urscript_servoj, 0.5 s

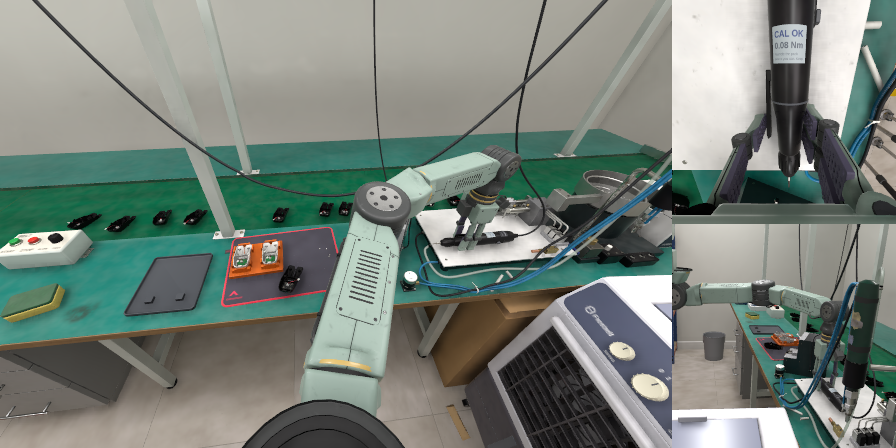R joints 14 97 96 56 80 89 20, 721 -446 22, -1 0 -100, -100 0 1, 42. Torso joints 597. Base. Camera 240 -10 544, 75 -9 -66, -12 -99 0
servoj([0.2466, 1.6983, 1.6770, 0.9739, 1.3997, 1.5581, 0.3561])
rq_move(166)
set_torso([0.597])
set_base([0.000, 0.000, 0.0000])

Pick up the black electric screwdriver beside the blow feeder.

rq_move(212)
